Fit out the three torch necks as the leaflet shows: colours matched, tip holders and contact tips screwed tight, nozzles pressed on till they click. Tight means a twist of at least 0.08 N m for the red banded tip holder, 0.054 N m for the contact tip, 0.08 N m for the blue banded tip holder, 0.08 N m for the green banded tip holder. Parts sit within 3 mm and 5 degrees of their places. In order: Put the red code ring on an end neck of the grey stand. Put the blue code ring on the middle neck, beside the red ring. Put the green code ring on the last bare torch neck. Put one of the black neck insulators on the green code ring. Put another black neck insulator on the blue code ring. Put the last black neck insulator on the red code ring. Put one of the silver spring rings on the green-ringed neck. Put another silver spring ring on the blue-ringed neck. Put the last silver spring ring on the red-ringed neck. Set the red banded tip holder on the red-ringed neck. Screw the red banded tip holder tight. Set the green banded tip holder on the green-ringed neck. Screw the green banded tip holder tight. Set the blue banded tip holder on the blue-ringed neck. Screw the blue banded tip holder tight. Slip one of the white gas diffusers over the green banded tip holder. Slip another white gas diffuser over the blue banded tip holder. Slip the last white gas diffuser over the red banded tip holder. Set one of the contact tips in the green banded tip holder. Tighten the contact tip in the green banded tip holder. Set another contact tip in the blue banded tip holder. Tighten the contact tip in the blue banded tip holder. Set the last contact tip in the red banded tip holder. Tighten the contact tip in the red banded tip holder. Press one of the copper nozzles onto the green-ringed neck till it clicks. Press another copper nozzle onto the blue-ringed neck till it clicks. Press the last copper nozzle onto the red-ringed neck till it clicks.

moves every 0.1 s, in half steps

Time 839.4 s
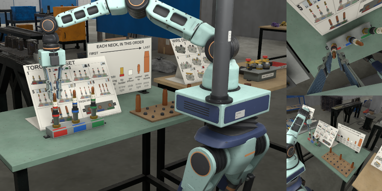C516 R412600609500600500583500555020e498510611

R500500500500396500500
R501500502500404500500e502514520
R500500500500442500500
R500502500500480500500
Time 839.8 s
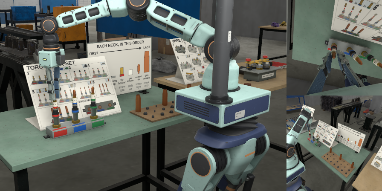C516 R412600609499600500534500594020e498513614

hold
R502500499500500500480
hold
hold
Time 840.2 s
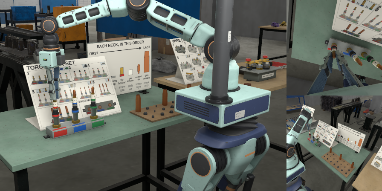C516 R412600609499600500532500595012e498512614

hold
hold
hold
hold
hold
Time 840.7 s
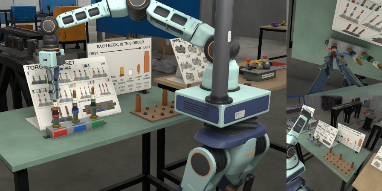C516 R412600609499600500532500595011e498512614

R501498502500546500500
R499498502500592500500
R499498502500610500500
R499498502500612500500
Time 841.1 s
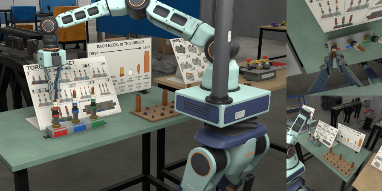C516 R412600609500600499582501557011e498511612

R501498502502610499500
R501498502502610499500
R501498502500612500500
R501498502500610500500
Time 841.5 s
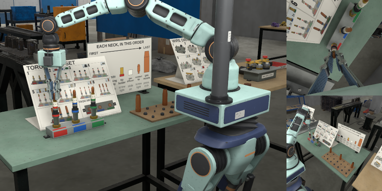C516 R412600609499600499597500477011e498509608

R500496500502612499500
R500496500502610499500
R500496500500610500500
R500496500500610500500
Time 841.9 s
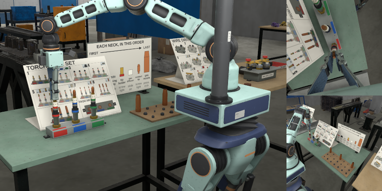C516 R412600609499600499549500413011e497507604

R500496500500610500500
R500496500500608500500
R501496498500610500500
R501496498500610500500
